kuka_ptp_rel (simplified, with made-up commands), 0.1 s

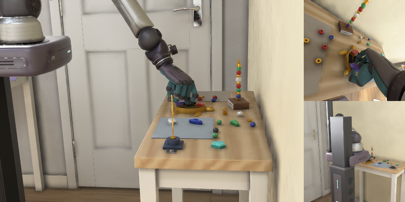R joints -66 64 -37 108 -28 8 100, 485 175 14, -4 -8 -100, 91 -42 0, 12, tips 17 28 107, 18 65 108, 6 45 65, -10 42 58, -22 41 52. Torso joints 688. Base. Camera 628 -1136 386, -17 95 -26, 98 17 -4

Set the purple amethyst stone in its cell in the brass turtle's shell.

PTP_REL {A1 0.02, A2 -0.52, A3 -0.02, A4 0.19, A5 -0.09, A6 0.23, A7 -0.23}
GRIP(15.4)
